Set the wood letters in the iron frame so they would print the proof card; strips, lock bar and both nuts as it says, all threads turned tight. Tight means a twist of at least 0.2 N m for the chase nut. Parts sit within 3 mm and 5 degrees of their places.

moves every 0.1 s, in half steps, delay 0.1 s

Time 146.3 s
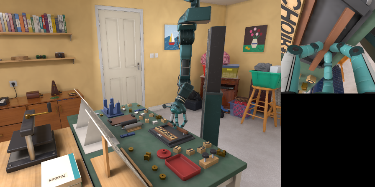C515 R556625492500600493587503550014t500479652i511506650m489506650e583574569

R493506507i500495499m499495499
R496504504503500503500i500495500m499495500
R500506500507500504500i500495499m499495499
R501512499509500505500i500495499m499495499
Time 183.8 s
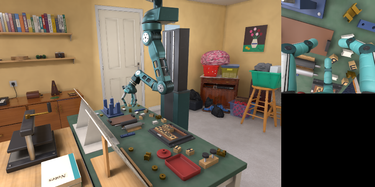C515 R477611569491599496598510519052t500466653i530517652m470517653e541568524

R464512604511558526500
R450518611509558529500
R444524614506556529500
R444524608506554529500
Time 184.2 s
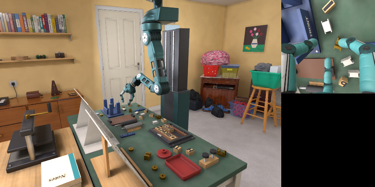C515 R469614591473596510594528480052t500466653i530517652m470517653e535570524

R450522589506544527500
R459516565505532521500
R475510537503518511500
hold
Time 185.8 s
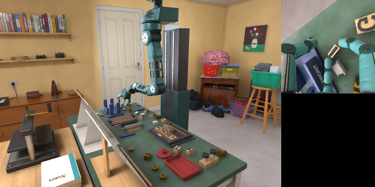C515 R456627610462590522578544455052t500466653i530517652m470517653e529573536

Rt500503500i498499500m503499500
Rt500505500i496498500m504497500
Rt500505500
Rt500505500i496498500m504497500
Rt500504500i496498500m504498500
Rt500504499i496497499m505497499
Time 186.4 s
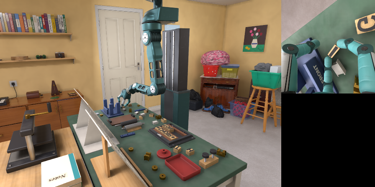C515 R456627610462590522578544455042t500471653i526515652m474515653e529573536

Rt500501500i498499500m502499500
Rt500503499i496498499m504498499
Rt500499500i498499500m501499500
Rm502499500
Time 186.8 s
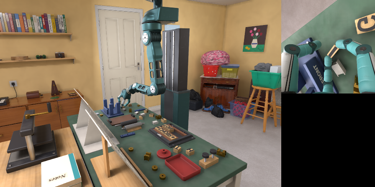C515 R456627610462590522578544455036t500475652i524514653m476514653e529573536

Ri498499500
hold
Ri497498499
R500496500m503498499
R500474500i496498499
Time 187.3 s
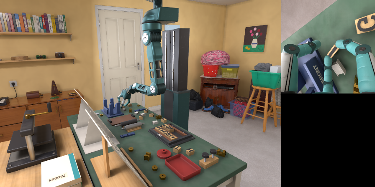C515 R456627610462590522578544455038t500474652i524514653m476514653e529573536

R500454497501498499500
R509450484501488493500
R520458462499476483500i496498499m504498498
R536454436498464475500
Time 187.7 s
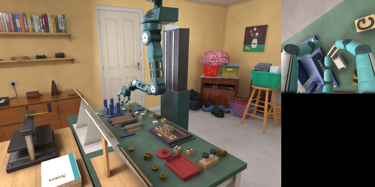C515 R457620609463591521580542458037t500474652i524514653m476514653e530573535

R547450414499454467500
R554450400498448466500m504498498
R555454396495448466500i495497498
R548462395494446468500
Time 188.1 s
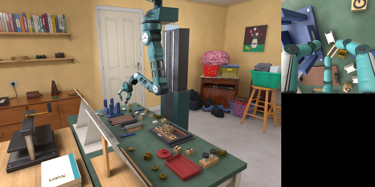C515 R466610592478597512596524485037t500473652i524514653m477514652e534571530

R538470394492444466500m505497499
R529484398491444465500
R525496397489446464500
R519500397489446464500i495497498
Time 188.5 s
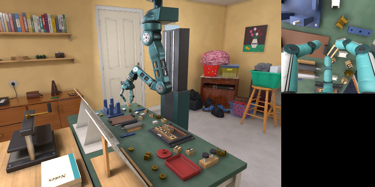C515 R475604570499600504597500523037t500473652i523513653m476514653e540571532

R514498397489446464500
R515500393491444465500
R520502387494444468500m506497498
R531506381496442472500
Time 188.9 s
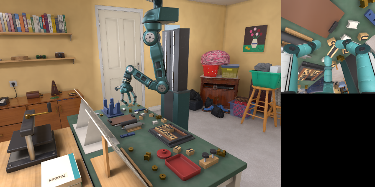C515 R480603545526596504575477563037t500473652i523513653m476514653e536573548

R542508380496442478500
R558508383496444483500i494497498
R571510390495446490500m506496498
R583512397491448498500
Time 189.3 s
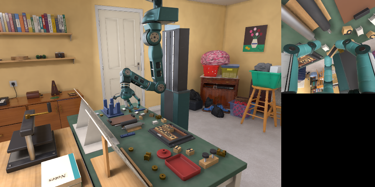C515 R491605522536592517539469586036t500473652i523513653m477514653e530574554

R591516404486450504500
R598518413478452507500m507496498
R603522423469454510500
R607524434461456511500
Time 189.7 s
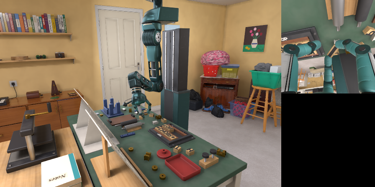C515 R510608502525595519506478597036t500473652i523513653m477513653e528573563

R607526445454458507500m507496497
R604526458449460503500
R596526467446464500500
R589524472445466499500i493496497
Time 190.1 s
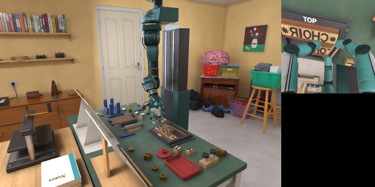C515 R531613491516599495477509597036t500473652i523514653m477513653e521569578

R584522475446468498500
R570518482454474497500
R550514489467482498500
R529510494481490497500
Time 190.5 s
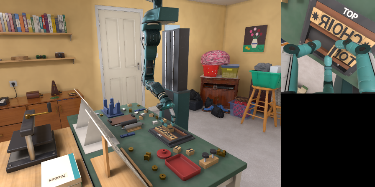C515 R545617486519593468459537583036t500473652i523513652m477513653e513567583

hold
hold
Ri493496497m507496497
hold
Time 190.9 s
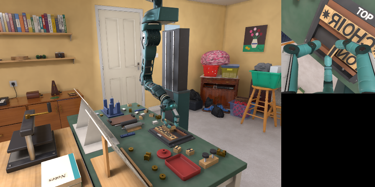C515 R549618485522590462456544578036t500473652i523513652m477513653e510566584

Ri492496497
R500502500
R501508501500500503500
R500516503
R500522503
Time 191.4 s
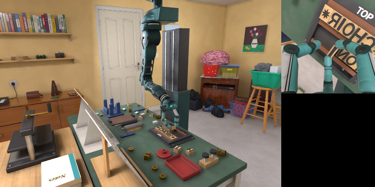C515 R549619485521590462456544578036t500473652i523513652m477513652e510566584

R499522501
R500520500m508496497
R499514501
R497508503
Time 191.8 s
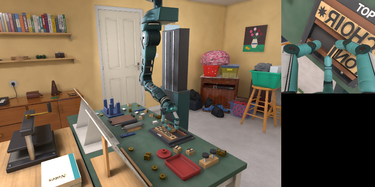C515 R549624486521590462455543578036t500473652i523513652m477513652e509566583

R496504504i492495498
hold
R500502503
Ri491495497
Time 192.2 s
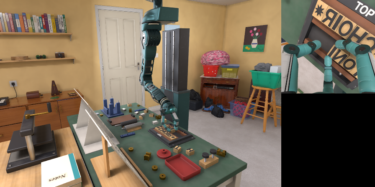C515 R548625486521590462455543578036t500473652i523513653m477513652e510566584

hold
hold
Rt500494500i497498497m502499497
Ri498499497
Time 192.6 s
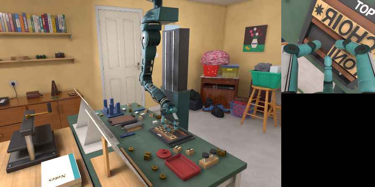C515 R548625486521590462455543578036t500473652i523513653m477513652e509566584

Ri499499497m501500498
Ri499500498m500500499
Ri500500499
Ri501500500m499500500
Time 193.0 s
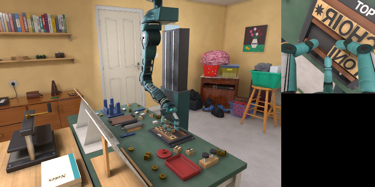C515 R548625486521590462455543578042t500468652i524514651m476514651e509566584

Ri501501500m499501500
Ri502501501m498501501
Ri502501501
Rt500499500i504502501m496502501
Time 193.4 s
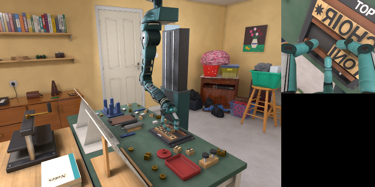C515 R548625486521590462455543578044t500468652i525515651m475515651e509566584

Rm496502501
Ri504502501m495503501
Rm495503501
Ri504502501m495503502
Rm495503502
Ri505503501m495503502
R500500500i505503502m494503502
R500482500
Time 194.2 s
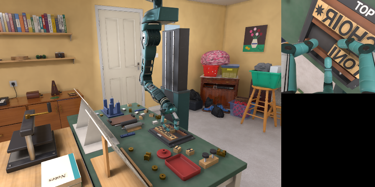C515 R548624486521590462455543578048t500467652i528516652m472516652e510566584

R499462501t500499500i505503502m493504502
R490462502508502499500i501501500m498501500
R476474506518506500500i498499499m502499499
R460482512531512501500
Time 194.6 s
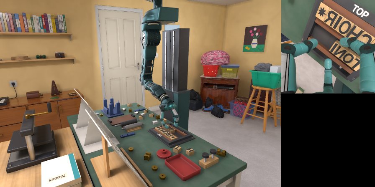C515 R547618487521592466456540580056t500466652i532519653m467519654e510566585

R444486517543516503500m503498499
R428488524549518506500
R418488529550518507500
R409488537551520505500
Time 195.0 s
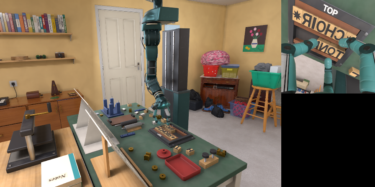C515 R532615493516599496467509594052t500466652i530517653m470517652e523569577

R399488544551522503500
R393490555545524500500
R393494563541524499500
R398498570533526499500
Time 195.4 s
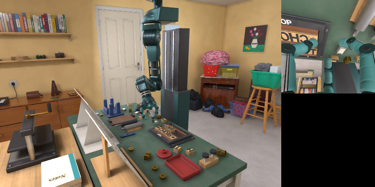C515 R510613505519595525483478596052t500466652i530517652m470517652e529573563

R403500577526526501500
R410504586520526502500
R415506593517528505500
R421508598513528509500
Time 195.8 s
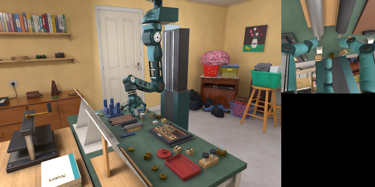C515 R494613521525591534500465594052t500466652i530517652m470517652e530574557

R428506602509526514500
R441506608508524518500
R454504615510522519500
R468500621510518522500
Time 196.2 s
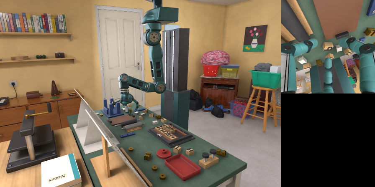C515 R480614543523591534522461589052t500466652i530517652m470517652e532574551

R479498623510514525500
R486500624513512530500
R487502623516512533500
R490502622516512533500
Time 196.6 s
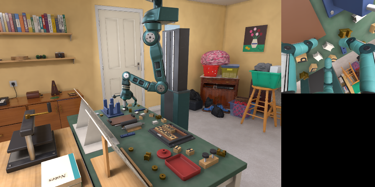C515 R475614572508592539541461582052t500466652i530517652m470517652e537572542

R490500622517512532500
R492504624517510532500
R493508625517510532500
R495510626517510532500
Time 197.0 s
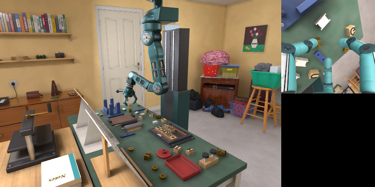C515 R474615595494588547555464575052t500466652i530517652m470517652e534572537

R495510624519510530500
R496512604516508525500
R498512581511506518500
R499508547506504511500
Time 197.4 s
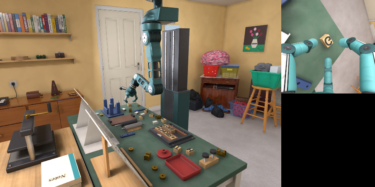C515 R473617618481581556566468568052t500466652i530517652m470517652e526574538

hold
hold
hold
hold
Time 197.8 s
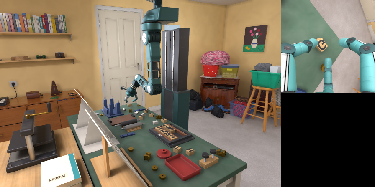C515 R473618622479579558568469567052t500466652i530517652m470517652e524574541

R498516509500496500500
R495530514500494500500
R495536517
R495532514500498500500
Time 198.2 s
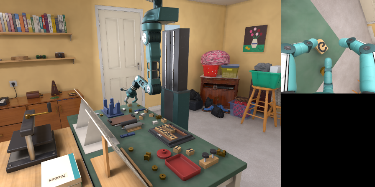C515 R472623624478579557566469568052t500466652i530517652m470517652e523574543

R495524512
R496516507
R497510503
R500504500
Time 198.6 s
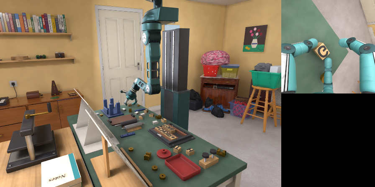C515 R471626626477579557566469569052t500466652i530517652m470517652e522574544

hold
Rt500502500i498499500m502499500
Rt500504500i496497500m504498500
Rt500504500
Rt500504500i496497500m504498500
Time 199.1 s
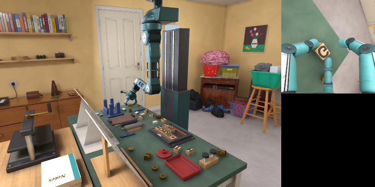C515 R471627626477579557566469569045t500469652i527516652m473516652e522574544

Rt500504500i496497500m504498500
Rt500501500i499499500m501499500
Rt500504499i494497498m506497498
Rt500509497i489493495m512493495
Rt500513495i484491492m517490492
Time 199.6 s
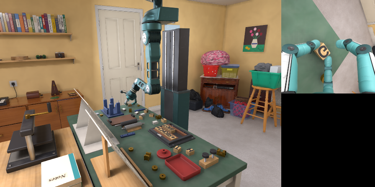C515 R471627626477579557566469569039t500472652i524514652m476514652e522574544

Ri488493494m515491493
Rt500513495i492496497
Rt500512496i498499500m514492494
Ri500500501
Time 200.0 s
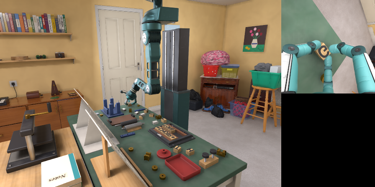C515 R471627626477579557566469569025t500473652i509505645m478513651e522574544

R500496500t500509497i503502502m511493496
R500474500t500508498i504503503m509494497
R499452499501498499500t500507498i505503503m508495497
R491444484507488495500t500506498i505503502m507496497
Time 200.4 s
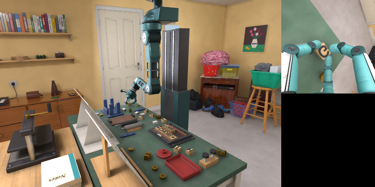C515 R471622626477579557565469569027t500473652i512507648m477513652e522574544

R482444466514476491500t500504498i505503502m505497498
R472432441519462488500t500503499i506503502m503498499
R464420426523452483500
R459420413524450482500t500505498i501500500m506496498
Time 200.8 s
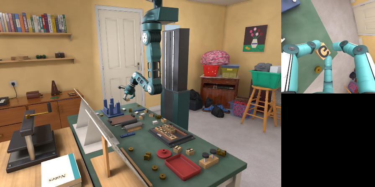C515 R467609617471574560548457577032t500473652i517510650m477513652e524574541

R455422409525450484500t500507498i497498499m508495497
R455428406523450486500t500508497i495497498m509494496
R453436402523452486500t500508497i495497498m510494496
R450456397522452487500i498499499
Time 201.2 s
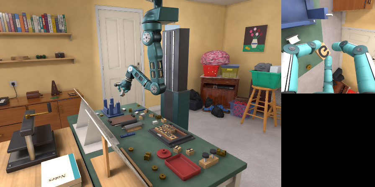C515 R457593598457568560513439578030t500473652i515509649m477513652e530574540

R445474390518450492500t500506498m508495497
R449490385511450494500i502501501m507495497
R458498382505450497500m507496498
R472504378501444499500t500505498i502501501m506496498
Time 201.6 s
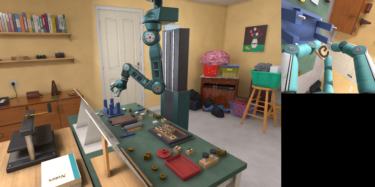C515 R445588571440564548479430568030t500473652i515508649m477513652e531574547

R484512379497440497500i502501501m506496498
R494526380493436496500
R501538381491436492500
R510544383491438489500
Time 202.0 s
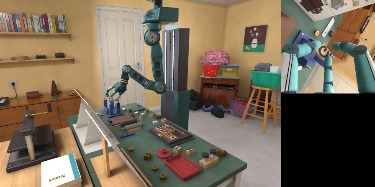C515 R443593545427567516450433554031t500473652i516509650m477513652e534573550

R516546383491442486500i499500499m507495497
R526546387492446485500m508495497
R537544389494448486500t500506498
R553540392498450487500i499499500m508495497
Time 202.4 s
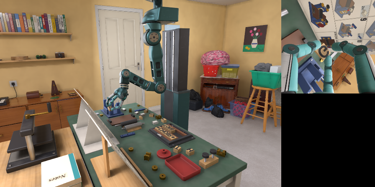C515 R447601523432573488429439535030t500473652i515509649m477513652e532574551

R565536397498452487500t500507498i499499500m509495497
R575532403501454487500
R583528410501454487500
R593522419499456489500t500506498i501500500m508495497
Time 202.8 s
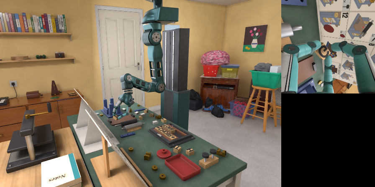C515 R461608501446578468416446508029t500473652i514508649m477513652e531574555

R602520430499456489500t500505499i502501501m506496498
R611516441499456489500t500504499i503502501m505497498
R616510451498454487500i503502501m504497498
R620506462496454486500t500503499i503502501m504498499
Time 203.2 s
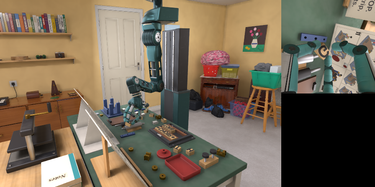C515 R487612485467582452415452478032t500473652i517510650m477513652e529573560

R623506473496454483500i503502501m503498499
R624506484496454483500i501501501m504497499
R624504493495454482500t500504499m505497498
R626508497495454482500t500504498i498499499
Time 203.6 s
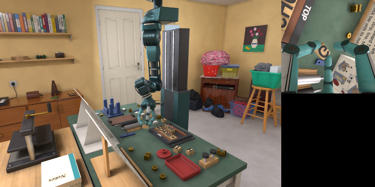C515 R513613481493582444422460452034t500473652i519511651m476514653e527573565

R626516500496454483500
R626520500497456482500i499500499
R622520501497458482500t500505499i499499500m506496498
R602516502498464485500t500508498i496498499m510494496
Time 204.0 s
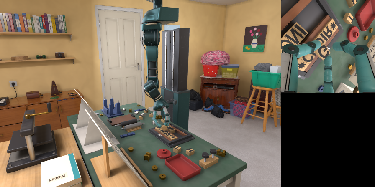C515 R537615481517581443435466432032t500473652i517510650m477513652e523572567

R577512501499474489500t500509497i495497498m511493495
R543508500498486493500t500508497i496498498m510494496
R514502499500494497500t500505498i501500500m507495497
R501500501t500503499i504502502m505497498
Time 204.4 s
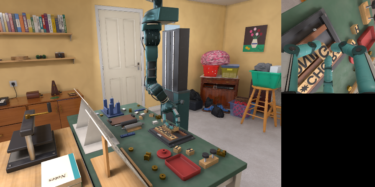C515 R551618482530579446445469423029t500474652i513508648m477513652e519573564

Ri505503503m504497499
R500502500t500503499m503498499
R500508500i502501501
R500514500501500499500i501501500
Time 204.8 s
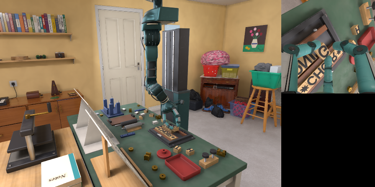C515 R551618481531579447445469423033t500473652i518510651m476514653e519573564

R499520501t500503499i501501500
R499524501
R500522503m504497498
R499516501t500504499i499500500m505497498
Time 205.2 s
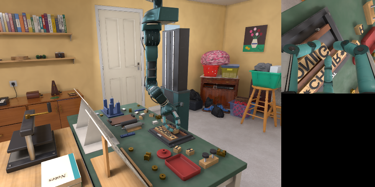C515 R551623482531579447444470422034t500473652i519511651m476514652e519573565

R497510503i499499499
R496506504t500505498i498499499m506496498
R499504504
Rm505497498
